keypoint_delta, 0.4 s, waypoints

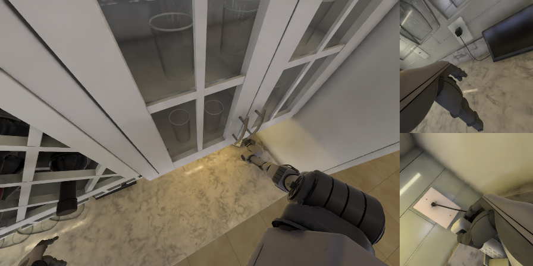R 240 773 556, -88 -4 47, 47 -3 88, 23, tips 15 23 125, 22 61 126, 5 62 125, -12 62 122, -31 62 109. L -605 753 -114, 0 100 0, 76 0 -65, 96, tips 15 12 123, 26 -105 124, 5 -106 125, -16 -106 122, -40 -102 103. Base. Camera 926, 0 84 55, 100 0 0

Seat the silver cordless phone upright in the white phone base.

R509491496489500481510499520t500491500i502515500m500515500r499515500l497515500 L500500500
